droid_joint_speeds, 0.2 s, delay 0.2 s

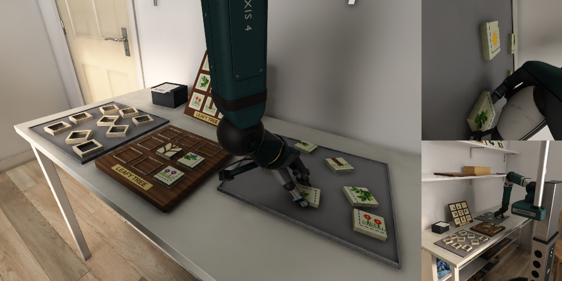R joints 26 72 99 -44 -55, 582 -274 20, 17 -63 -76, 97 26 0, 31, tips 14 13 124, 15 75 125, 7 44 67. Torso joints 782. Camera 172 -353 351, 66 57 -50, 66 -75 2

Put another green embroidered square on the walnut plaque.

[0.00, -0.03, 0.03, 0.01, 0.00, 0.55, 0.000, -0.026, 0.000, -0.001, 0.042, 0.001, 0.000, 0.000, 0.016, 0.000]
